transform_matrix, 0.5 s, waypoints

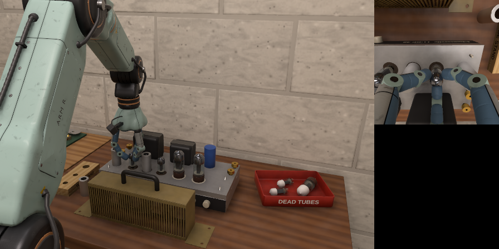R 502 135 978, 0 1 -100, 49 87 1, 19, tips 0 -18 146, 15 9 146, -14 9 145. Base. Camera -232 -325 1408, 87 34 -37, 37 -93 0
matrix: -0.872 0.489 0.004 0.502 0.489 0.872 0.005 0.135 -0.001 0.007 -1.000 0.978; gripper: 0.019; thumb: 0.000 -0.018 0.146; index: 0.015 0.009 0.146; middle: -0.014 0.009 0.145
base: 0.000 0.000 0.000

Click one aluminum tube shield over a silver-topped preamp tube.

matrix: -0.872 0.489 0.004 0.501 0.489 0.872 0.005 0.134 -0.001 0.006 -1.000 0.986; gripper: 0.034; thumb: 0.000 -0.025 0.146; index: 0.022 0.012 0.147; middle: -0.022 0.013 0.145
